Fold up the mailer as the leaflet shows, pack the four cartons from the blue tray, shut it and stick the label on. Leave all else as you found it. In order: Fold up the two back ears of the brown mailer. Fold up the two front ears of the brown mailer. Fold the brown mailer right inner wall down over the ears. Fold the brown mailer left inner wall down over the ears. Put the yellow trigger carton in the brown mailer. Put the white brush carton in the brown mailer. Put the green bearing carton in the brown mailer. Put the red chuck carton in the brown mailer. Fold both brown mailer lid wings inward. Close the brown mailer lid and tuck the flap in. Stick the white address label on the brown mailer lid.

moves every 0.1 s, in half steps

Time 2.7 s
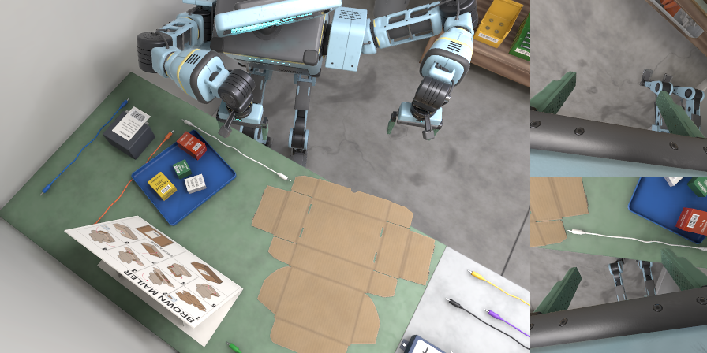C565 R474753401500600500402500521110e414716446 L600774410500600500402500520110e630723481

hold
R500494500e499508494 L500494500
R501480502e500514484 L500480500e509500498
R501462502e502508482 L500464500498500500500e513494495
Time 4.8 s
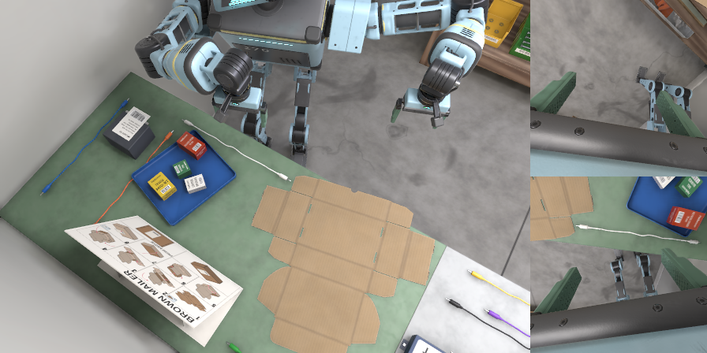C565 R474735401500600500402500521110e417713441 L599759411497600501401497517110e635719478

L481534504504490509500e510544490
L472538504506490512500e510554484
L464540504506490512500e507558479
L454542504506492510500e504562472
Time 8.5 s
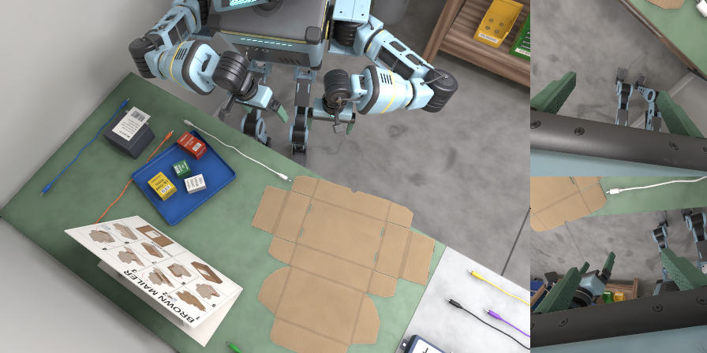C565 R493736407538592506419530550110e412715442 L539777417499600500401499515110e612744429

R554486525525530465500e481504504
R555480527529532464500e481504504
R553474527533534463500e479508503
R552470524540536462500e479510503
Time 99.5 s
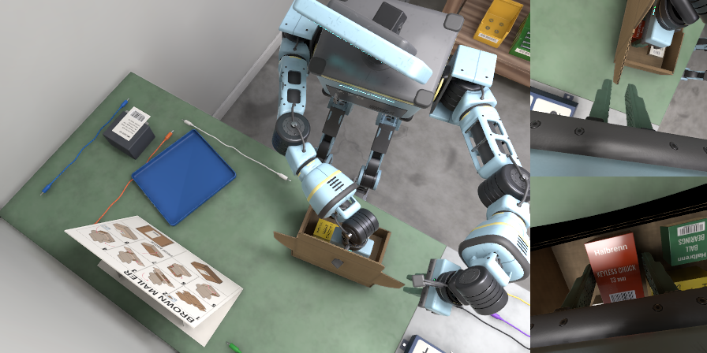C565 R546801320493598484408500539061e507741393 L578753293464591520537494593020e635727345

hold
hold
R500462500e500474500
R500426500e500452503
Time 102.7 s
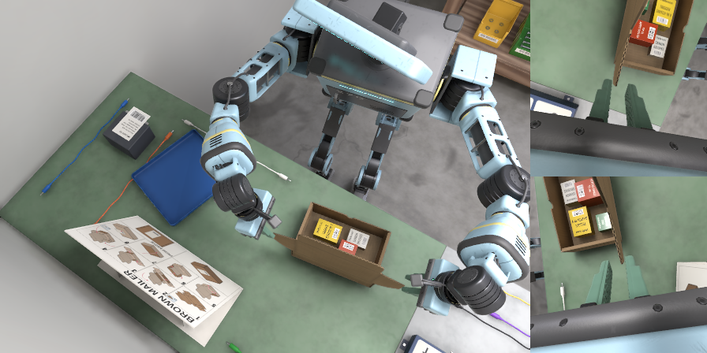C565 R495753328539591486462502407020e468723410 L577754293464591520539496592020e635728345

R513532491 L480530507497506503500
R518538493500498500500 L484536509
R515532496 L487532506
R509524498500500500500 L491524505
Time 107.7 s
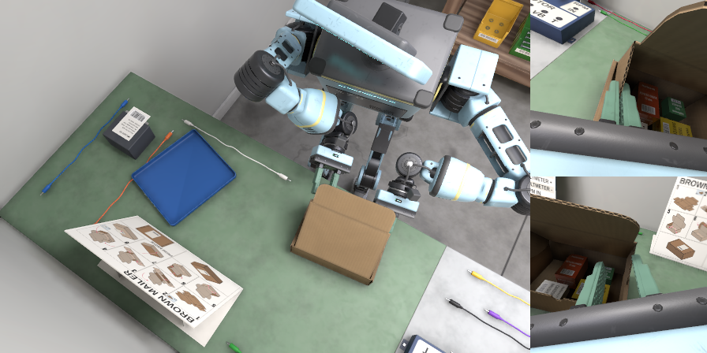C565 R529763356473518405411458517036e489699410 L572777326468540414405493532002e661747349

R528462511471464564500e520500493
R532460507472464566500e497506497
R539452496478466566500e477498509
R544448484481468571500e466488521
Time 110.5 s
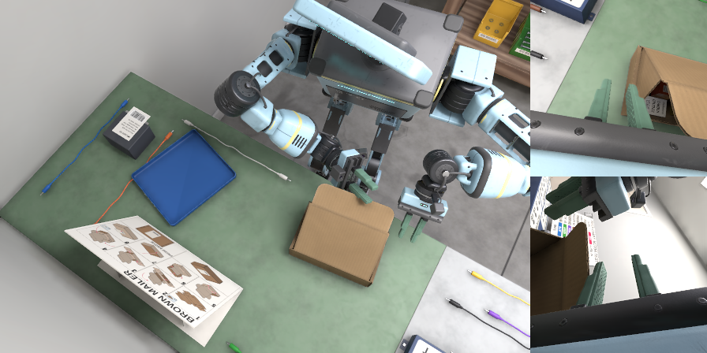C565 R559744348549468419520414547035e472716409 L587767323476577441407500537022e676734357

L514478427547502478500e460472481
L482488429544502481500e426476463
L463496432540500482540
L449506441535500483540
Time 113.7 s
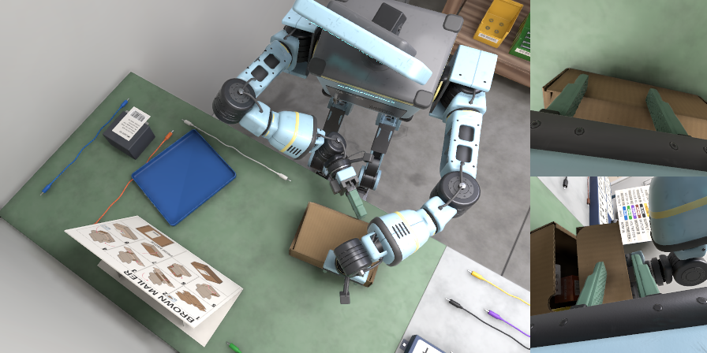C565 R556766340536519409491403476035e470722409 L543792305499600499408500538080e609739346

R491548484571510476500e508460509
R494550490557506478500e505474506
R496544495537504485500e507492499
R498540501520502493500e505512493
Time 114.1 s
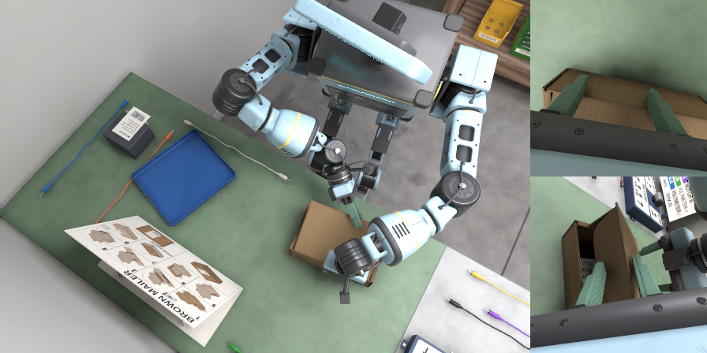C565 R555775339538549421476423441037e471716410 L543792305499600499408500538080e608739346

R501534504509502498500e499518493
R501526504e502514493
R505520512504502499500
R506514519509502498500
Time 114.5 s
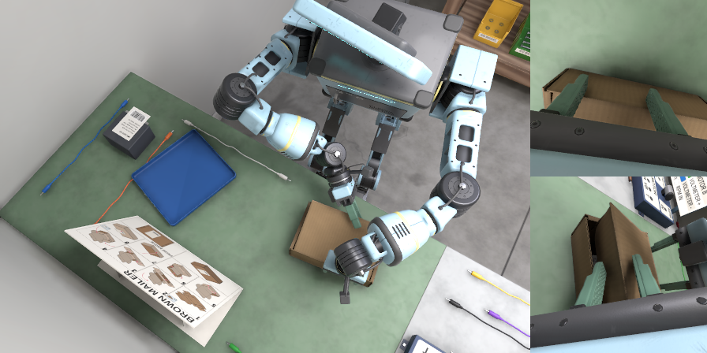C565 R556780340538551423474426438037e471719409 L544793305499600500408500538080e609739346

R508518519510500497500
R506526513509500498500
R502534506
R500544503
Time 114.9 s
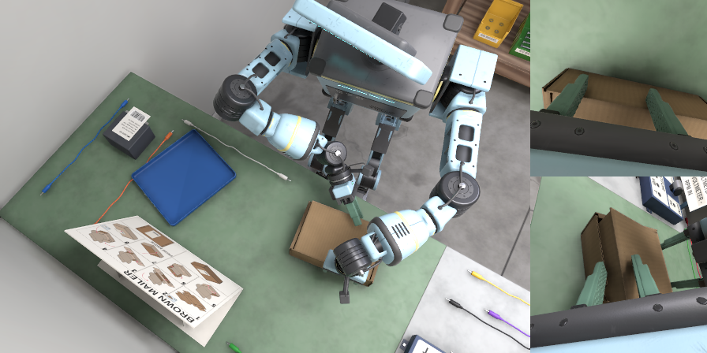C565 R557782343539554425473429435035e470720409 L544793305500600500408500538080e608739346

R500554503
R501562502
R499552496
L500498500
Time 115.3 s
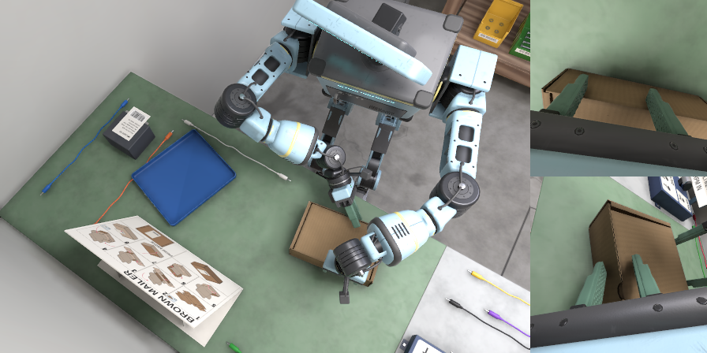C565 R557790344539555426473430434036e470727407 L543793305500600500408500538080e608739346

R497506497503502500497
R497506497502502499496
R497506497500500500490
hold
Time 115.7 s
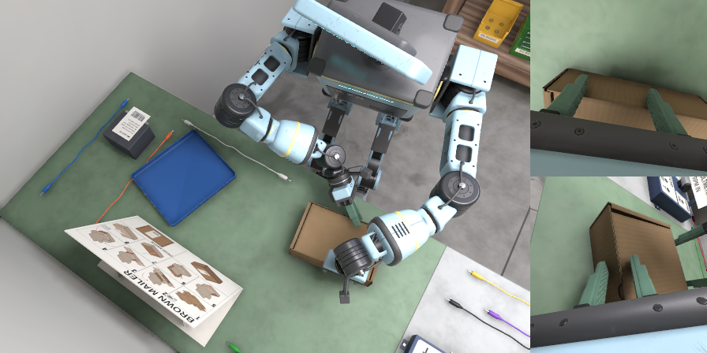C565 R558789344540554426473430434028e470727407 L543792305500600499408500538080e608739346

R495512491504502502508
hold
hold
R497506497
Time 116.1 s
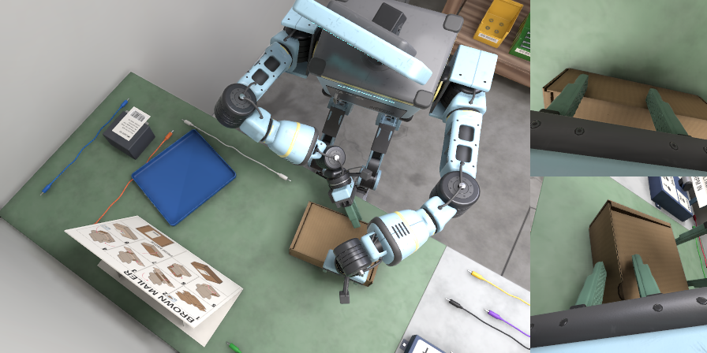C565 R557790344540555426473430434037e470727407 L543792305500600500408500538080e608739346

R497496500500502500497 L496488495
R497476503e502472506 L491466487
R488450510 L493452485500504500460
R476428521498500501500 L501452492498510501460
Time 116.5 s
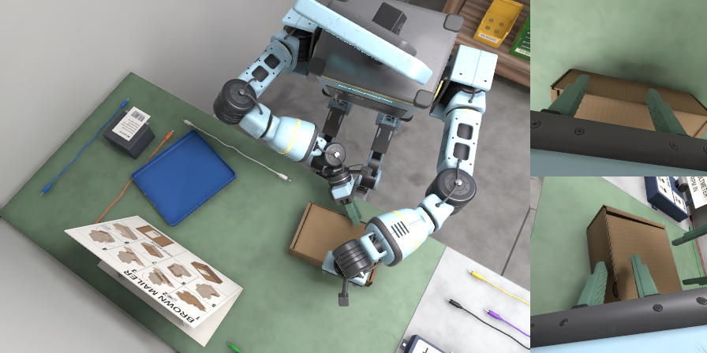C565 R556785345539555426472430434034e470721409 L542786303499600500408500540071e605736348

R445434525498504504496 L509466498498518504460
R407456524498508510500e450444568 L513478500498528507460
R379476521500512513500 L513490500496534508460
R372482522502514514500e436474586 L513494500496536508472
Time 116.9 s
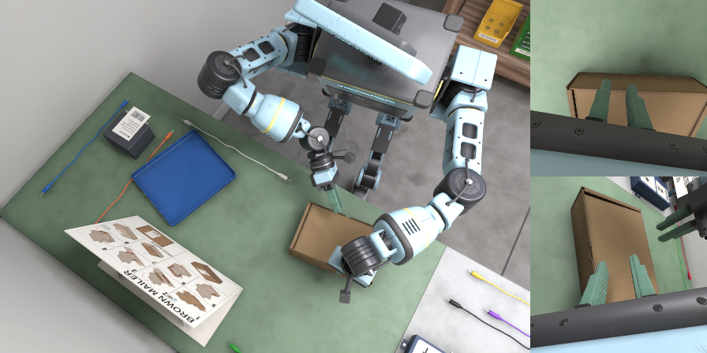C565 R538774350532556423473428436030e459710423 L544781303495600499417497556014e611734346

R376482530500512513500e423510592 L514492501496536508500
R386488545500510513500e418534598 L514492504496536508500
R390494556499508511500e422548609 L513492502496536508500
R394498564499506511500e432550621 L514492501498536507500
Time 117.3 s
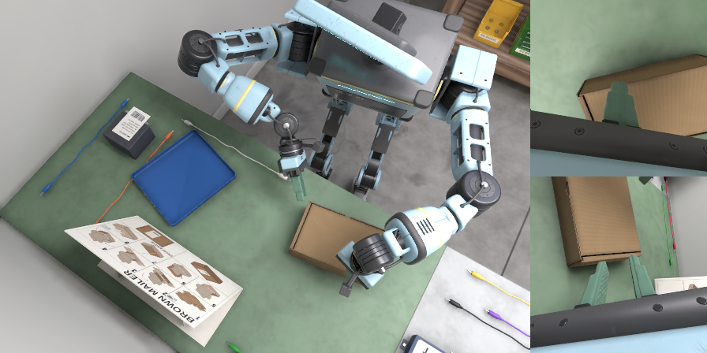C565 R513771359520558421475425439030e442715445 L547779303488599498436494577000e618735344

R393500562499506508500e443556630 L514490501498536507500
R388502553499504508500e456564634 L514492504496536508500
R385500550499504508500e470566638 L513490502496536508500
R386502555499504508500e487568637 L514494501498536507500
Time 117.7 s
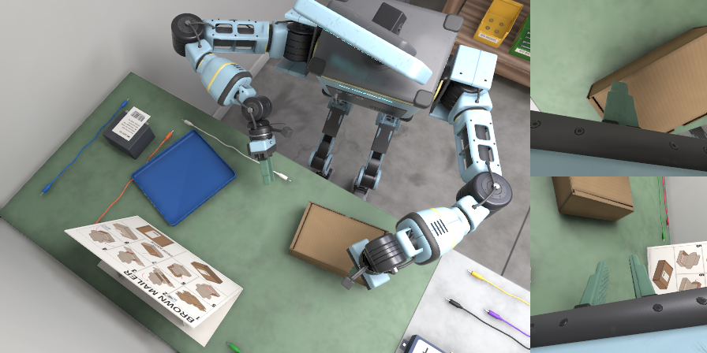C565 R489771371514558420478423440030e432728474 L550777304482598499460493591000e625735344

R391500564499504508500e501568641 L514490501496536508500
R397500574499502508500 L515492503496534508500
R404500584499502508500 L515492503498536507500
R410500589499504508500 L514492504498536507500
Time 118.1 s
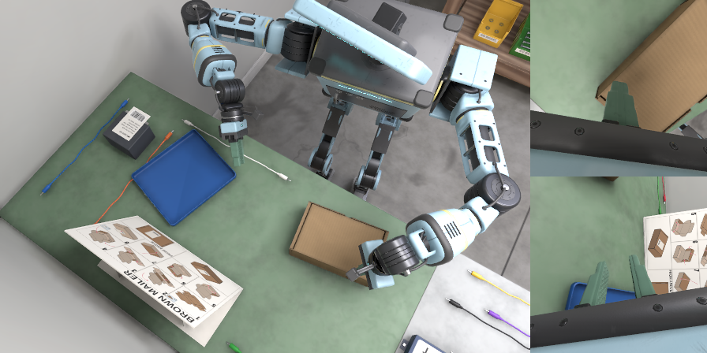C565 R466771387509558419481421441030e436744504 L554775304476597503486494599000e630736343

R421502596499504508500e563578620 L514492504496536508500
R431502604499502508500e576578611 L515492503498536510500
R440500609499502508500e585570601 L515492503498536510500
R447500613499504508500e594560588 L515492503498534507500e515498503
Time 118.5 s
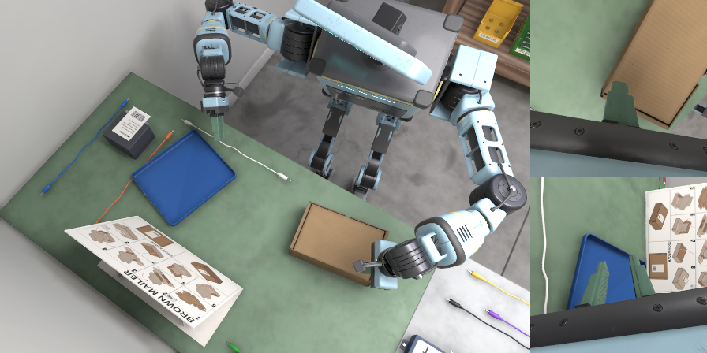C565 R451771410503558418484420443030e452760529 L557774305471595508513496599000e634738343

R448500615501504510500e599556579 L515490503498534507500
R445500612501504510500e593548560 L515490503496536508500
R435500603499504508500e576530543 L513494502497528505500
R419502590499504508500e551502533
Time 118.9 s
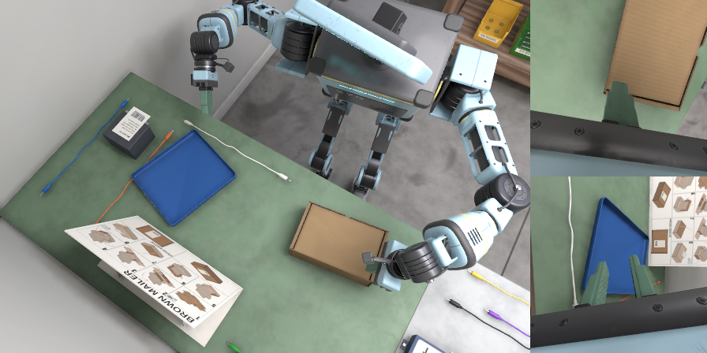C565 R439771434497557418487418444030e472770542 L560772306468594513537500593000e637737344

R399506573498508510500 L500500500500504500500
R386510555495512510500
R377514541492516506500e488510489
R375516535492518506500
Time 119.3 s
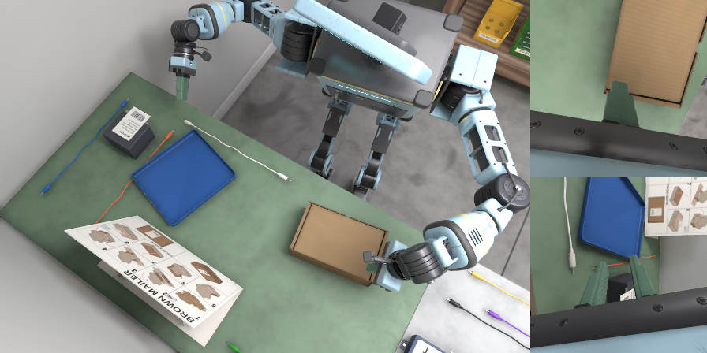C565 R415773447487553416488416448030e474770544 L560771306468594513539500592000e636737344

R375516532491518508500e470486486
R374516531491518508500
R401512526494516505500
R451504510497508503500
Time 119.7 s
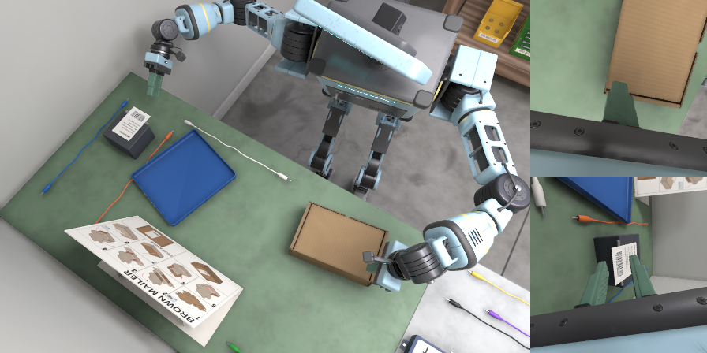C565 R390776454475547416486412455030e468769540 L560771306469594513539500592000e636738344

R487500500
hold
hold
R482520497
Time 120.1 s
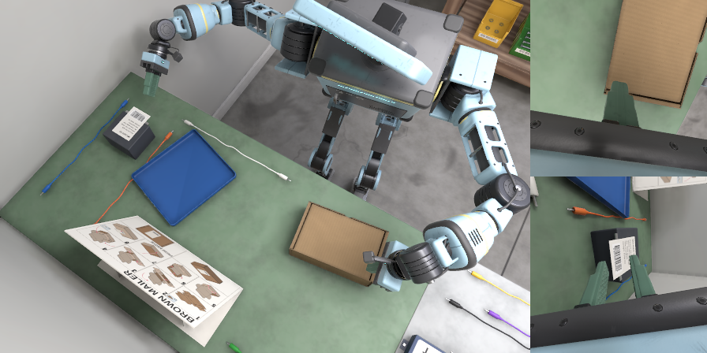C565 R389776454474547416486412455030e467769540 L560771306469594513539500592000e636738344

R464538491e479496484
R462538477e469482482
R469528463
R477518464
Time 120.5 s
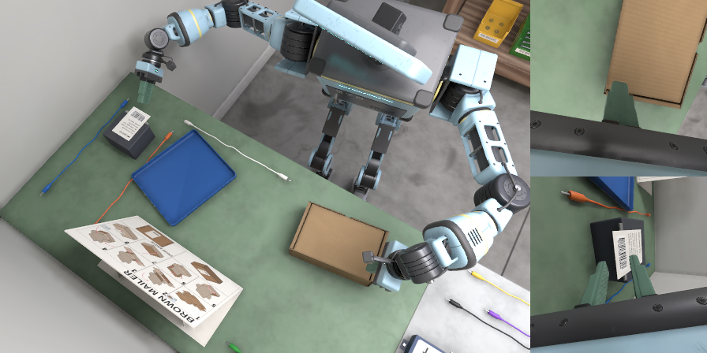C565 R382783451474547416486412455030e461767536 L560772306469594513539500592000e636738344

R482506473500500500484
R489496483
R495490491
R499492496
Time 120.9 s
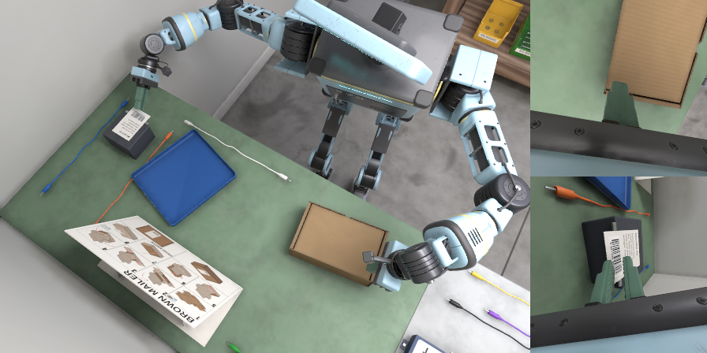C565 R379783445474547416486412455014e458765533 L560771306469594513539500592000e636738344

hold
hold
R500500500500500500486
hold
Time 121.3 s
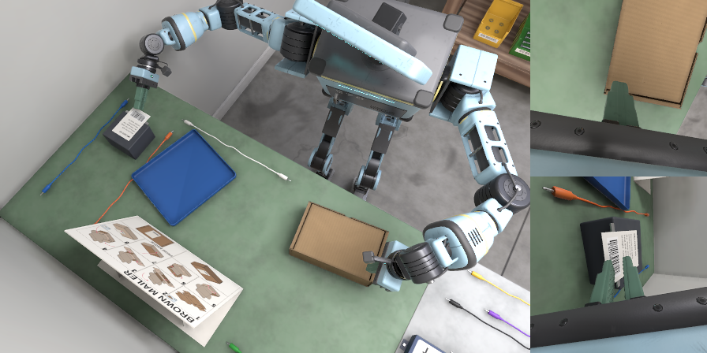C565 R379783445474547416486412455007e458765533 L560771306469594513539500592000e636738344

hold
hold
hold
hold
R499486498
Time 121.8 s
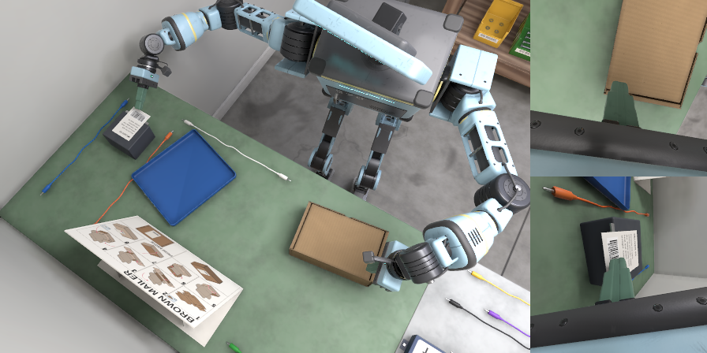C565 R379783445474547416486412455000e458765533 L560772306469594513539500592000e636738344

R497470497
R496452493
R495442488
R499434480
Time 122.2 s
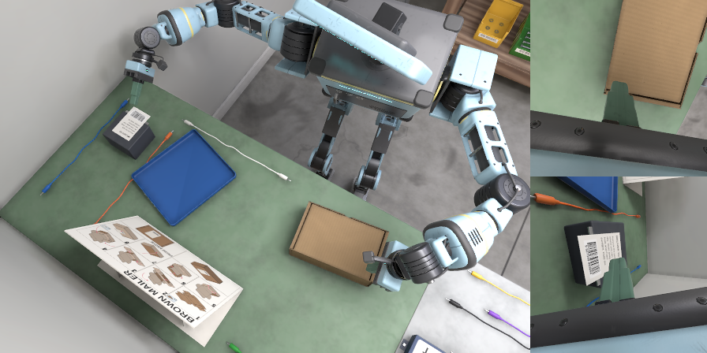C565 R378772443474547416485412455000e455762532 L560771306469594513539500592000e636738344

R509432471
R548442454
R584456439e508490512
R602474432e509496511
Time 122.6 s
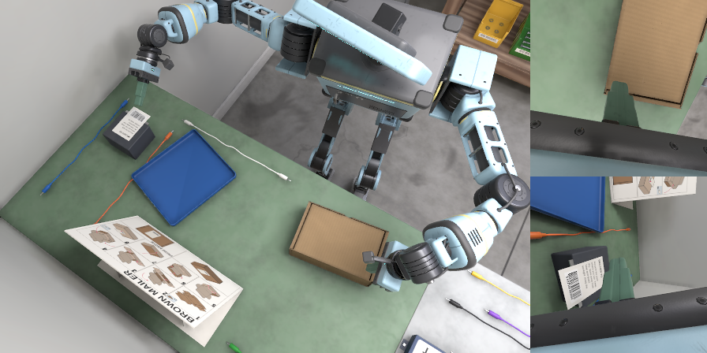C565 R388761434474547416486412455000e454757532 L560772306469594513539500592000e636738343

R607488428500496500500e504496505
R607496425e497486500
R606502423500496500500e489482493
R608500424e481484484
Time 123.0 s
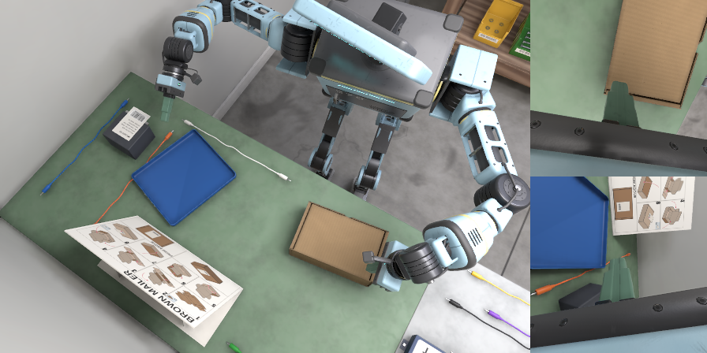C565 R411760418475547415487412455000e454755532 L560772306469594513539500592000e636738344

R607500425500496500500e472482474
R606500423e462480459
R604502422499496498500e455478444
R600498417e447468422
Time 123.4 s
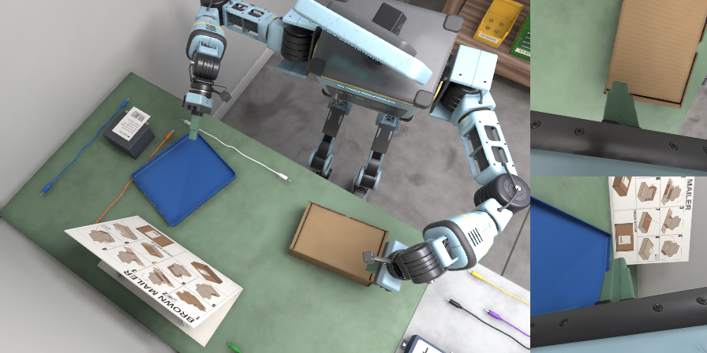C565 R437760399478547414489412455000e446750523 L560771306469594513539500592000e636738344

R594500413500498500500e443458402
R588502406500498500500
R589500404500496500500
R594500410
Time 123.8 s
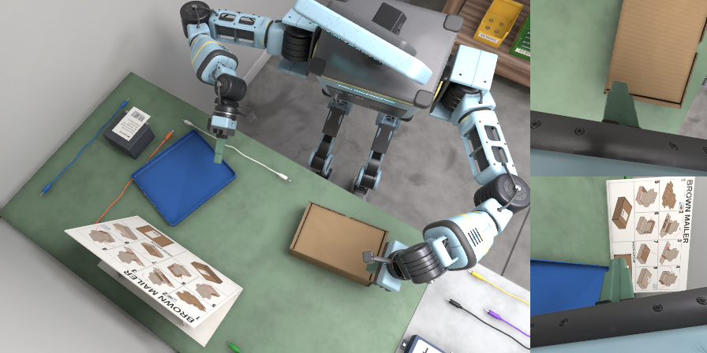C565 R457760379480547414490412454000e434741499 L560772306469594513539500592000e636738344

R600500417500498500500e479450355
R608498429
R616498438500496500500
R619500446
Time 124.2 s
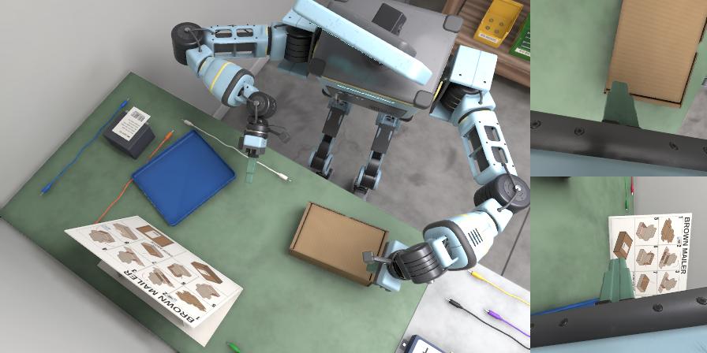C565 R480760364482547414491412454000e432731466 L560771306469594513539500592000e636738343

R619500449499496498500e540468356
R617500443e556468358
R615500434500496500500
R612502431
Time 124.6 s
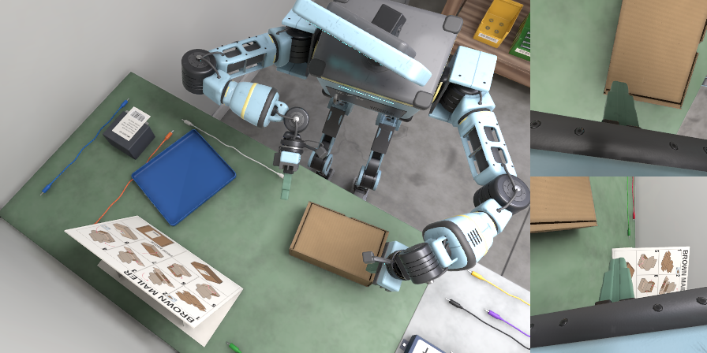C565 R505760350484547413491412454000e444725436 L560772306469594513539500592000e636738343

R613502433498496501500e587490384
R615510441e592496395
R619516452e600504405 L497502503
R612536468e596520418 L479508515
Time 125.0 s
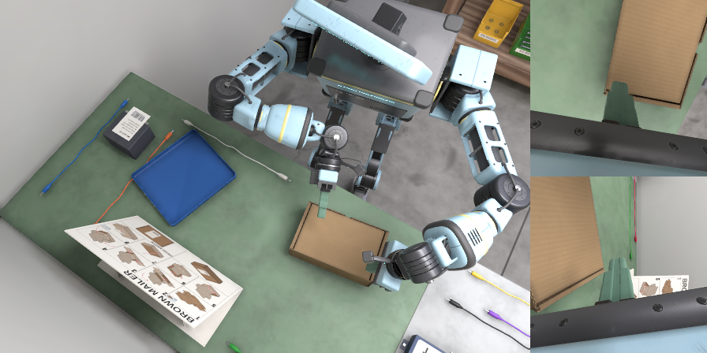C565 R530763339485547413492412454000e464725412 L559772306469594513539500592000e636738344

R598554482e588528433 L460510527
R559564502 L449512533
R527562516 L446512533
R510556521 L446512533
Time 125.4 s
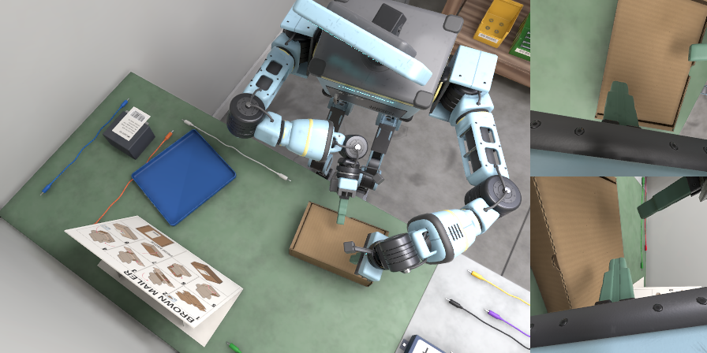C565 R542774339485547413492412454000e477732402 L550774312469594513539500592000e631739343

R507550518 L449514533
R505538512 L449514533
R504524507 L452510530e471498503
R501512504 L471506519
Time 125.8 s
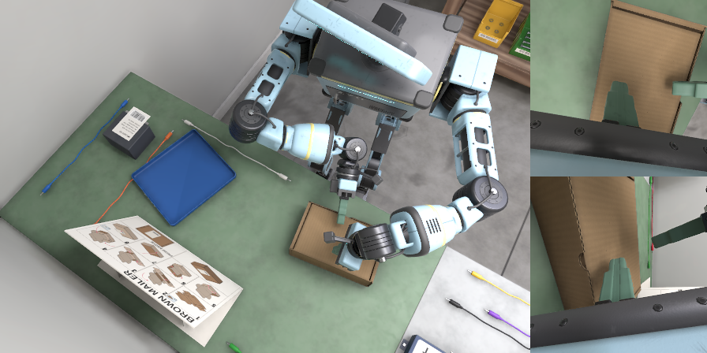C565 R543783342485547413492412454000e478737401 L538777319469594513539500592000e624740343

hold
L500502500
hold
hold
hold
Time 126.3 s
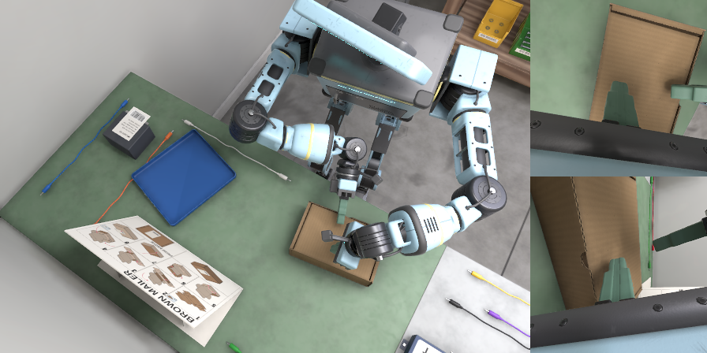C565 R543783342485547413492412454000e478737401 L537777320469594513539500592000e623740344

R462466511500500500532e464470523
R421438525e421450552
R395440534e402456573
R386464536e399476585
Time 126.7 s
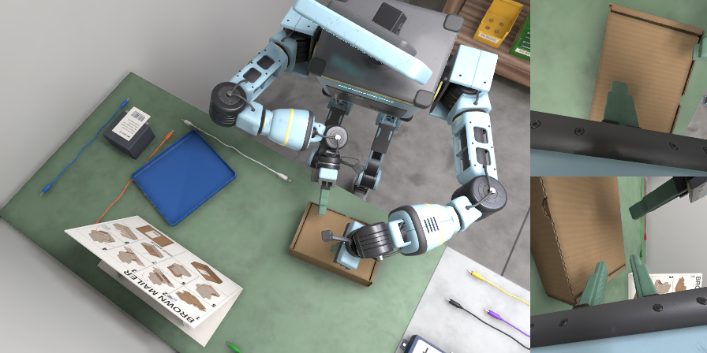C565 R526773347485547413492412454032e464730411 L537777320469594513539500592000e623740344

R384474536e400484601
R382482540e403496614
R384490546502502499500e412504622
R387498549e424510630
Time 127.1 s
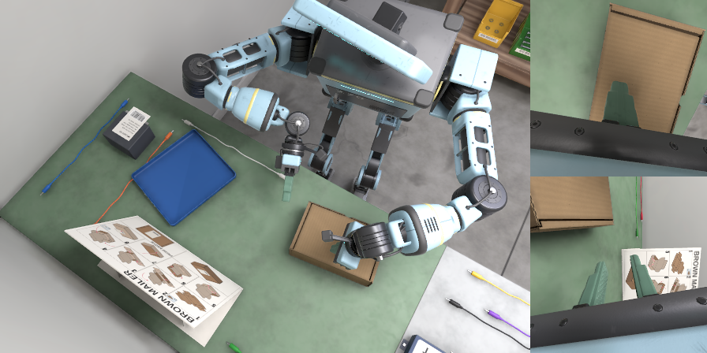C565 R501769356485547413492412454032e443729435 L537777320469594513539500592000e623739344

R384502546e439512638
R380506541502502499500e450520645
R380502544502504499500e464526646
R384498552
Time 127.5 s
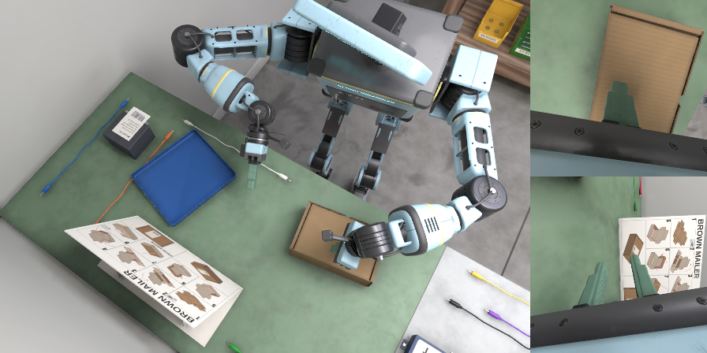C565 R475770366484548414490412453032e432733465 L537777320469594513539500592000e623740344

R390508565
R395506574502502499500
R402502583
R412502591
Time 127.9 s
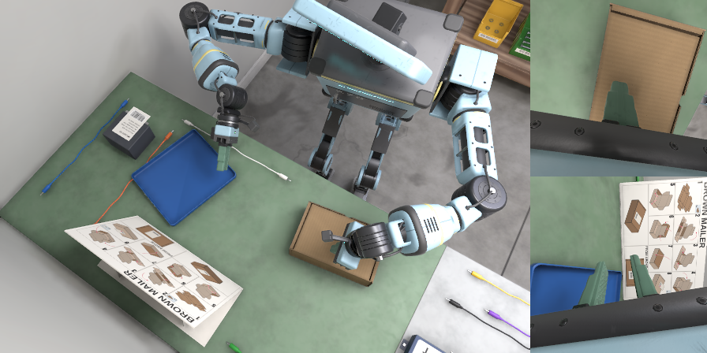C565 R453771383483548414490412453032e434742498 L537777320469594513539500592000e623740344

R422502600502502499500e558558640
R432504608e572554628
R444504613e585544622
R451506618503502500500e593528610
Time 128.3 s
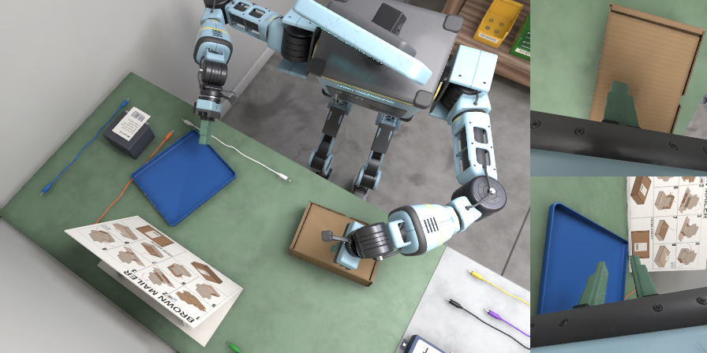C565 R439772407483549414488413453032e449753527 L537777320469594513539500592000e623740344

R454504615e597518599
R447504611e590512575
R430506599502502499500e571512553
R413508587e546518529
